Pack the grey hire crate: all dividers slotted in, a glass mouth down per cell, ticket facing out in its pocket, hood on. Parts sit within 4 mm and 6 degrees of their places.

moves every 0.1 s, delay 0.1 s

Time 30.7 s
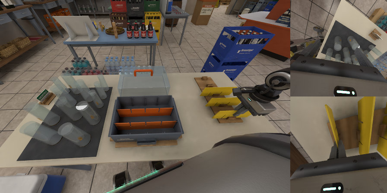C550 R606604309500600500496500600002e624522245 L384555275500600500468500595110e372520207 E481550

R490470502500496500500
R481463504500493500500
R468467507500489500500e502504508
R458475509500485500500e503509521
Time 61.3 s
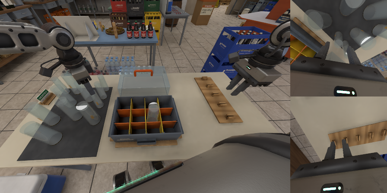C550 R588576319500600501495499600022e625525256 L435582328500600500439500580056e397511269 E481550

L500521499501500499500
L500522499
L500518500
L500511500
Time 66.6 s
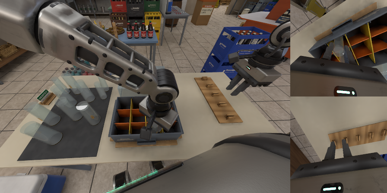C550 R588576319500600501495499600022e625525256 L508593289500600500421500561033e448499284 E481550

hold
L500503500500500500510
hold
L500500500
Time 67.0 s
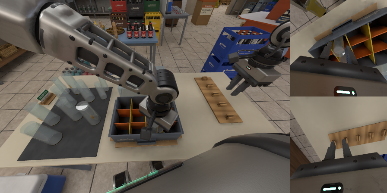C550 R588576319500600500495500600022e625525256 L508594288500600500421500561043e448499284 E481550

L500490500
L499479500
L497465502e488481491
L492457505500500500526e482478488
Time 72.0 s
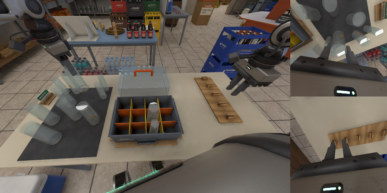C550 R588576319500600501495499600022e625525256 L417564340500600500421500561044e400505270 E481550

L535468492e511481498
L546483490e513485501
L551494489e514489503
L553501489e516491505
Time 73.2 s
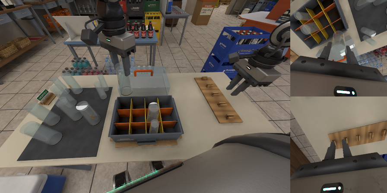C550 R588576319500600500495500600022e625525256 L480557326500600500421500561044e426492277 E481550

L551507489e536502507
L545506490
L537505491
L525507494
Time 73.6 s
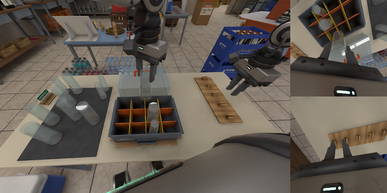C550 R588576319500600500495500600022e625525256 L501560321500600500421500561044e442493280 E481550

L514508497
L505506499
L501503500
hold
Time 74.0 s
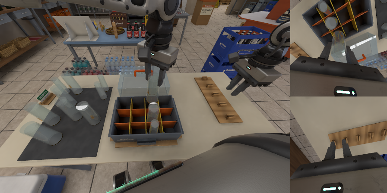C550 R588576319500600501495499600022e625525256 L507563320500600500421500561044e447495282 E481550

L500500500
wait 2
L500507500
L500516500501499500500
L500522499e501506503
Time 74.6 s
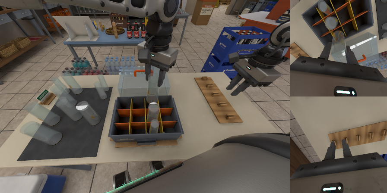C550 R588576319500600501495499600022e625525256 L507565320500600500421500561044e447496282 E481550

L499525499e502508504
L500530500e502512505
L500533500e503515506
L500530500e502515506
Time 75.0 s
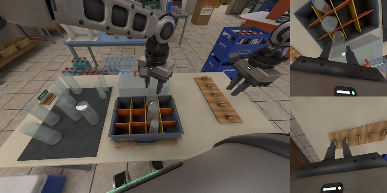C550 R588576319500600501495499600022e625525256 L507574320500600501421500561044e448500284 E481550

L500523500e500515506
L500515500e498513505
L500509500e497510503
L500504500
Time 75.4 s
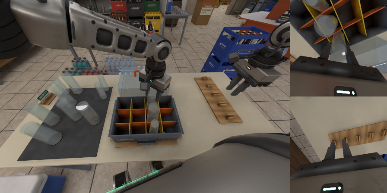C550 R588576319500600501495499600022e625525256 L507587320500600501421500561044e448507286 E481550

hold
hold
hold
L500501500500500500512
hold
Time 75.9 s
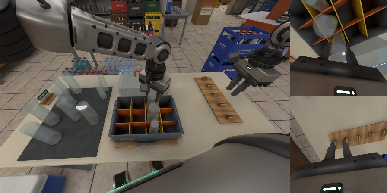C550 R588576319500600501495499600022e625525256 L507588320500600501421500561044e448508287 E481550

hold
hold
L499494500
L499485500
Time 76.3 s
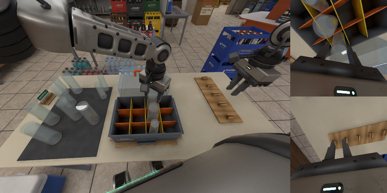C550 R588576319500600501495499600022e625525256 L507588320500600501421500561056e448508287 E481550

L499472501
L497458501
L486456505e487479492
L471467510e478483492
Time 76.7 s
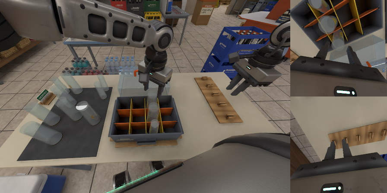C550 R588576319500600501495499600022e625525256 L506576320500600501421499561056e446503285 E481550

L459481514e470491494
L452493516e466498495
L449500516499500500500e467502495
L450503516
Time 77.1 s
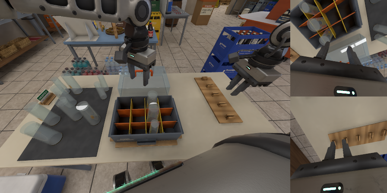C550 R588576319500600501495499600022e625525256 L490567326500600501421500561056e433498282 E481550

L450504517
L450506517
L450506517e477507494
L450506517e480507494
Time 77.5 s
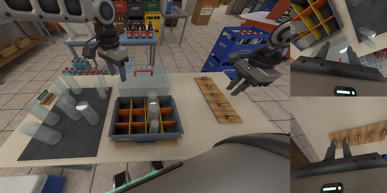C550 R588576319500600501495499600022e625525256 L467568333501600500421500561056e420501280 E481550

L451506517e482509495
L451509516e484512498
L458515514e487514499
L471523510e492515501
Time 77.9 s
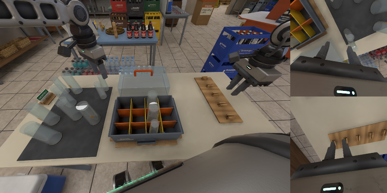C550 R588576319500600501495499600022e625525256 L448571340500600500421500561056e412505277 E481550

L484524506
L493519503
L498512501
L500506500
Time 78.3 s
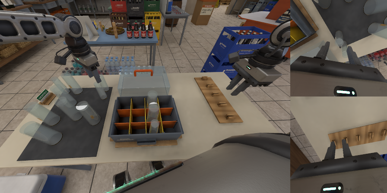C550 R588576319500600501495499600022e625525256 L436581343500600500421500561056e409511278 E481550

L500502500
hold
hold
L500500500500501500500
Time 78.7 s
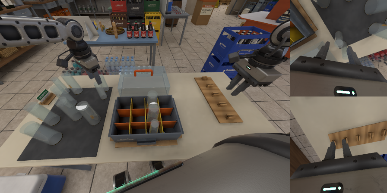C550 R588576319500600501495499600022e625525256 L436582343500600500421500561056e409512278 E481550

hold
hold
L500507500
L500514500
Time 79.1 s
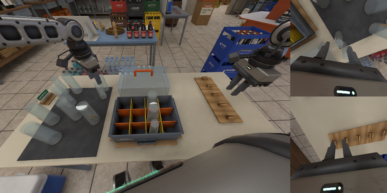C550 R588576319500600501495499600022e625525256 L436582343500600500421500561056e409512278 E481550

L500520499
L500522499
L499517500
L499510501500499500500
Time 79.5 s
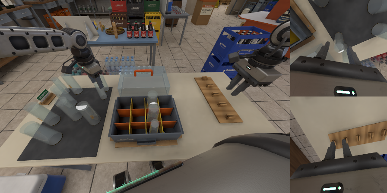C550 R588576319500600501495499600022e625525256 L436590343500600500421500561056e409517279 E481550

L500505500
hold
hold
L500500500500500500466
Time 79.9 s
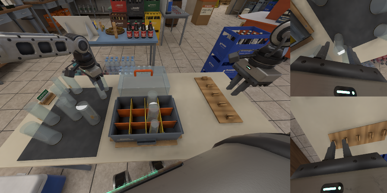C550 R588576319500600501495499600022e625525256 L436593343500600500421500561056e409518280 E481550

hold
hold
hold
L500498500
L500491499e500493499
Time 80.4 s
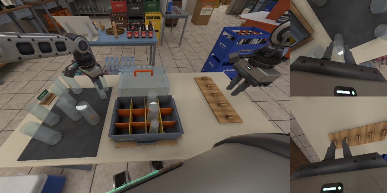C550 R588576319500600501495499600022e625525256 L436593343500600500421500561033e409518280 E481550

L502481498e500486497
L509470491e498479494
L517463483e496475491
L523463477e497472489
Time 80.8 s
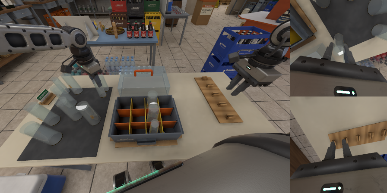C550 R588576319500600500495499600022e625525256 L437588342500600500420500561033e408513278 E481550

L526467473
L529471471
L531475469
L533483466
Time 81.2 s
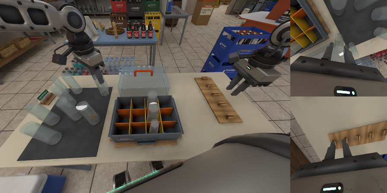C550 R588576319500600500495500600022e625525256 L449571330500600501421500561033e407501273 E481550

L535491465e507483495
L536496465e511484497
L536499464e512487499
L536500464e514489501
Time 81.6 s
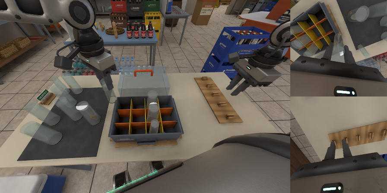C550 R588576319500600500495500600022e625525256 L464566315500600500420500561033e410494271 E481550

L536499464e517488502
L535499464e520489503
L534500466e522489503
L529501471e521491502
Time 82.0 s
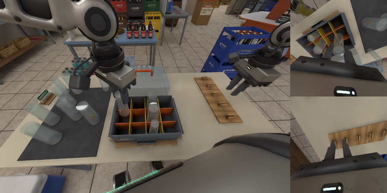C550 R588576319500600501495499600022e625525256 L478566301500600500421500561033e417489271 E481550

L523501477
L515503485
L508506492500501500500
L503506497
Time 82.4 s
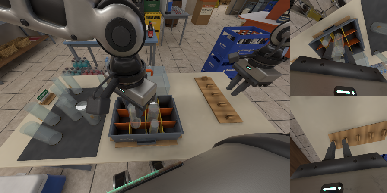C550 R588576319500600500495500600022e625525256 L491566289500600500420500561033e425486272 E481550

hold
L500501500
hold
hold
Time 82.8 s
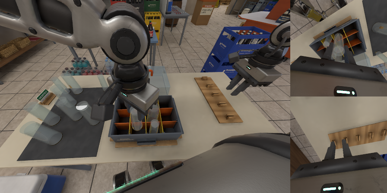C550 R588576319500600501495499600022e625525256 L491568288500600500421500561033e426486273 E481550

hold
L500508501
L500516501
L500522500
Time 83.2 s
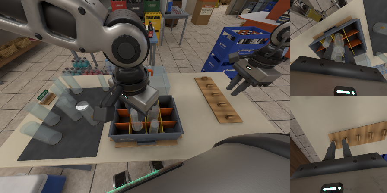C550 R588576319500600501495499600022e625525256 L491571288500600500421500561033e427487274 E481550

L500526500
L500531500e509510509
L500534500e510511510
L500530499e509512509
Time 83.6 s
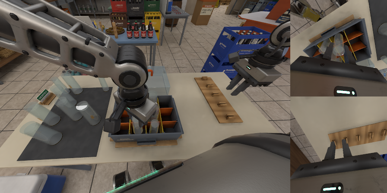C550 R588576319500600501495499600022e625525256 L491583288500600500421500561033e430491277 E481550

L500523500e507510507
L500516500e505507505
L500510500
hold
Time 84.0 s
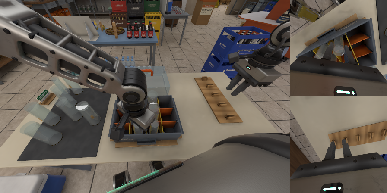C550 R588576319500600501495499600022e625525256 L491592288500600500421500561033e433496281 E481550

L500502500
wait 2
L500502500500499499510
hold
L500502500500500500500
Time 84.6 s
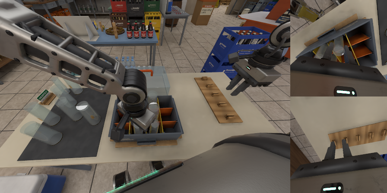C550 R588576319500600501495499600022e625525256 L492593288500600500421500561042e433496281 E481550

hold
L500494500
L500485501
L499472501
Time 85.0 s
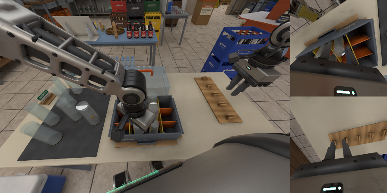C550 R588576319500600500495499600022e625525256 L492593288500600500421500561043e433496281 E481550

L497459500
L488455503e478480481
L474461507
L462473511500500500526
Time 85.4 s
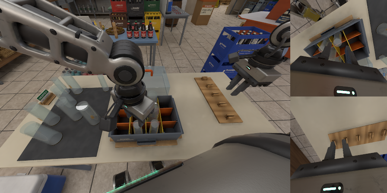C550 R588576319500600501495499600022e625525256 L489577289501600500421500561043e426489275 E481550

L455485513
L451491514
L450494515e464506478
L449496515e468506477
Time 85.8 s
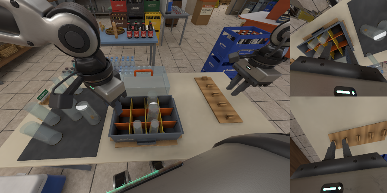C550 R588576319500600501495499600022e625525256 L470568294501600500421501561043e408489266 E481550

L449497515
L450498514500500501500
L450500514
L450500515e480511482
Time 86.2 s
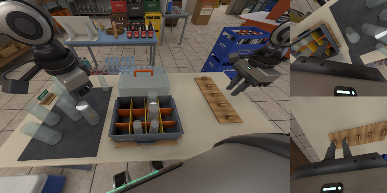C550 R588576319500600501495499600022e625525256 L448567300501600500421501561069e394494256 E481550

L449500515e484509483
L450501514e486510485
L451504514e488512489
L458510513e491512494
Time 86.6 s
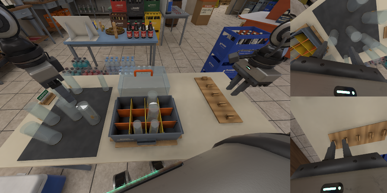C550 R588576319500600501495499600022e625525256 L425567307501600500421500561069e386499248 E481550

L470519509e494512499
L483523505
L492518502
L498512501
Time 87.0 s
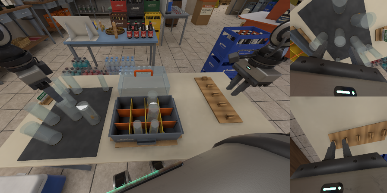C550 R588576319500600501495499600022e625525256 L412573311500600500421500561069e382504246 E481550

L500506500
L501503500
hold
hold
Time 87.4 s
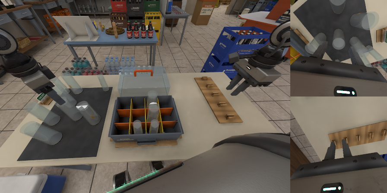C550 R588576319500600501495499600022e625525256 L411578311500600500421500561069e382506247 E481550

hold
L500506500
L500514500
L500520500499500500500
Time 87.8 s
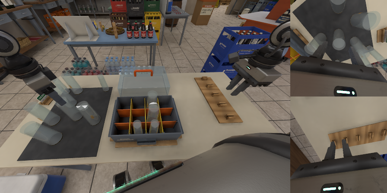C550 R588576319500600501495499600022e625525256 L411580311500600500421500561069e382506247 E481550

L500522500
L499517500
L500510500e501501502
L500505500
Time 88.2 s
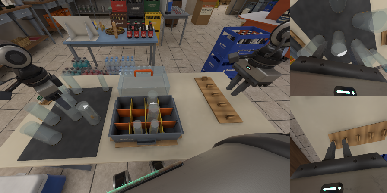C550 R588576319500600501495499600022e625525256 L411588311500600500421500561069e382510249 E481550

hold
hold
L500500500500500500466
hold
hold
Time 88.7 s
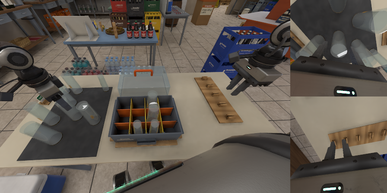C550 R588576319500600501495499600022e625525256 L411588311500600500421500561063e382509250 E481550

hold
L500498500
L500490500
L501478500
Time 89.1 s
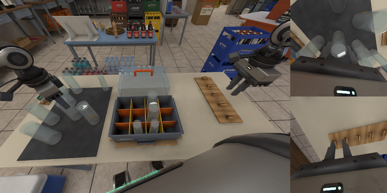C550 R588576319500600501495499600022e625525256 L411588311500600499421500561046e382509249 E481550

L504463500
L508452501e505480495
L512447502e508477497
L515448502e510478499
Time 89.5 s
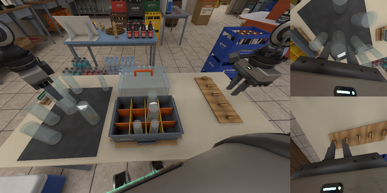C550 R588576319500600501495499600022e625525256 L413570311500600500421500561046e383504247 E481550

L518450502e512478501
L523453502e514479505
L535466503e518481511
L545480505e522484517
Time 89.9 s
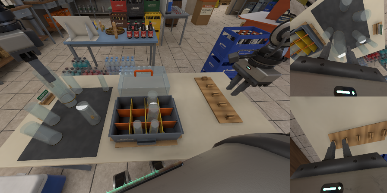C550 R588576319500600501495499600022e625525256 L421551312500600500421500561046e388494248 E481550

L551491506e525487521
L553497506e527490523
L553499506e529491523
L553500506e532492522
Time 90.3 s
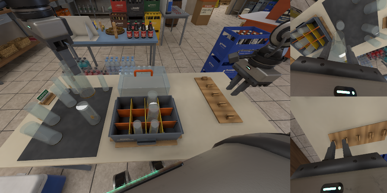C550 R588576319500600500495499600022e625525256 L442546314500600499421500561046e399488257 E481550

L554500505e534494522
L554499506e536496521
L553499506e538497519
L552502505e539499518
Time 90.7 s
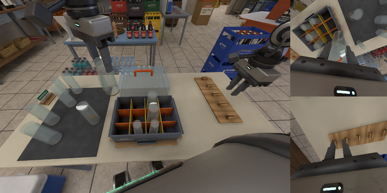C550 R588576319500600501495499600022e625525256 L466546317500600499421500561046e415485267 E481550

L549511505e537504517
L542521504501500500500e533509516
L526529503e519511512
L510532501e507512510
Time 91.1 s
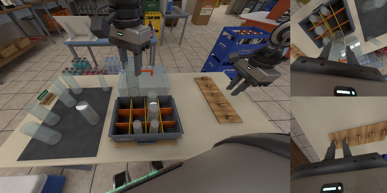C550 R588576319500600500495500600022e625525256 L487551319500600499421500561046e431487275 E481550

L502526500e500510507
L500517500e500506504
L500509500
L499505500
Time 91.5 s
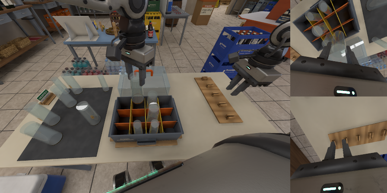C550 R588576319500600501495499600022e625525256 L490563319500600500421500561046e433491278 E481550

hold
hold
hold
L500507500
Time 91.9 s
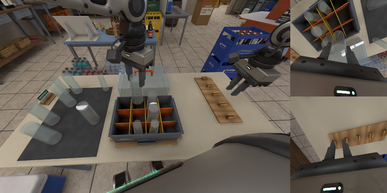C550 R588576319500600501495499600022e625525256 L490563319500600500421500561046e433492279 E481550

L500516500
L500522499
L500525499
L500530500e503511506
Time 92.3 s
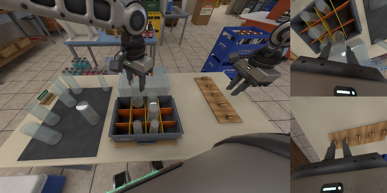C550 R588576319500600501495499600022e625525256 L490571319500600500421500561046e433494280 E481550

L500534500e504513507
L500530500e503514507
L500523499e503511505
L500515500e502507503
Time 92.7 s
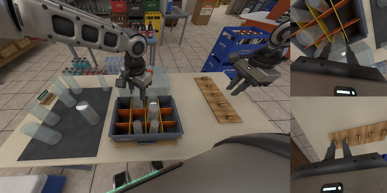C550 R588576319500600501495499600022e625525256 L490585319500600500421500561046e434500283 E481550

L500509500e501504502
L500504500e500502501
hold
hold
L500501500500500500510
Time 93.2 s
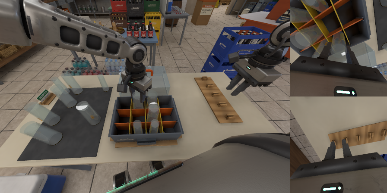C550 R588576319500600501495499600022e625525256 L490588319500600500421500561046e435503284 E481550

hold
hold
hold
L500495500
